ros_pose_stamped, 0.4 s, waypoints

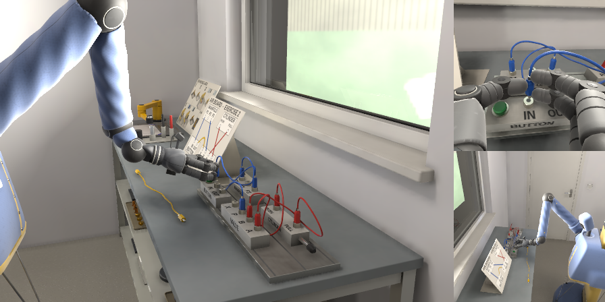R 785 31 112, 95 3 -31, 3 -100 -3, 5, tips 0 -14 159, 15 11 161, -15 15 162. Base. Camera 573 -1284 538, 18 95 -27, 98 -19 -1
pose: {position: {x: 0.7854, y: 0.0306, z: 0.1121}, orientation: {x: -0.809, y: -0.001, z: -0.587, w: 0.021}}
gripper: {position: 0.0045}
thumb: {thumb_x: 0.0000, thumb_y: -0.0142, thumb_z: 0.1590}
index: {index_x: 0.0152, index_y: 0.0108, index_z: 0.1608}
middle: {middle_x: -0.0152, middle_y: 0.0149, middle_z: 0.1616}
base: {forward: 0.0000, left: 0.0000, turn_left: 0.000}

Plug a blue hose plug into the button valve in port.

pose: {position: {x: 0.7877, y: 0.0314, z: 0.0996}, orientation: {x: -0.808, y: -0.001, z: -0.588, w: 0.019}}
gripper: {position: 0.0000}
thumb: {thumb_x: 0.0000, thumb_y: -0.0001, thumb_z: 0.1499}
index: {index_x: 0.0152, index_y: -0.0001, index_z: 0.1536}
middle: {middle_x: -0.0152, middle_y: 0.0000, middle_z: 0.1534}
base: {forward: 0.0001, left: -0.0001, turn_left: 0.000}
